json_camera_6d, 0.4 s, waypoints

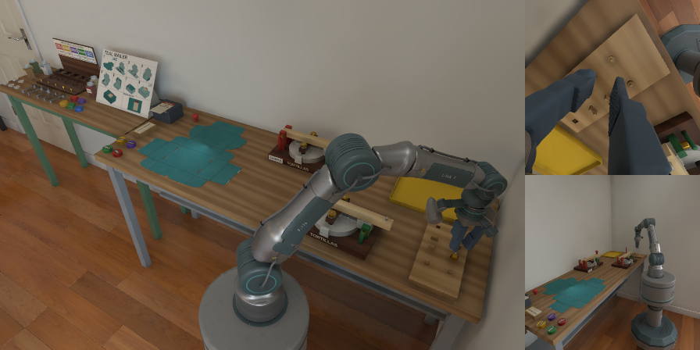R 576 210 1098, 2 79 61, -100 6 -4, 23. Base. Camera 987, -2 -78 -62
{"arm": {"position": [0.576, 0.210, 1.098], "rotation": [0.064, 0.612, -0.788, -0.998, 0.058, -0.036], "gripper": 0.023}, "base": [0.000, 0.000, 0.000]}

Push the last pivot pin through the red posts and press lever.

{"arm": {"position": [0.595, 0.229, 1.142], "rotation": [-0.394, 0.579, -0.714, -0.919, -0.228, 0.322], "gripper": 0.023}, "base": [0.000, 0.000, 0.000]}
